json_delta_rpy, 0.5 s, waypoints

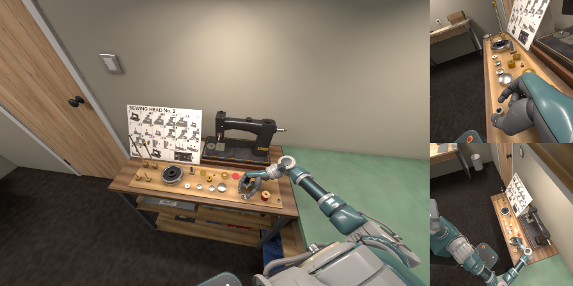R 370 -265 48, -43 66 -61, 84 54 0, 12, tips 15 27 124, 16 66 125, 6 43 74, -10 40 66, -21 39 60. Base. Head -21 44. Camera 129 -34 654, 68 -25 -69, -35 -94 0

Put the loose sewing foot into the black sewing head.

{"arm": {"position": {"x": 0.2, "y": -0.1, "z": -13.3}, "grip": 0.14, "thumb": {"thumb_x": -0.1, "thumb_y": -1.1, "thumb_z": 0.5}, "index": {"index_x": -0.1, "index_y": 1.1, "index_z": 0.4}, "middle": {"middle_x": -0.1, "middle_y": 0.0, "middle_z": 0.1}, "ring": {"ring_x": 0.4, "ring_y": 0.0, "ring_z": 0.3}, "little": {"little_x": 0.3, "little_y": 0.0, "little_z": 0.1}}}
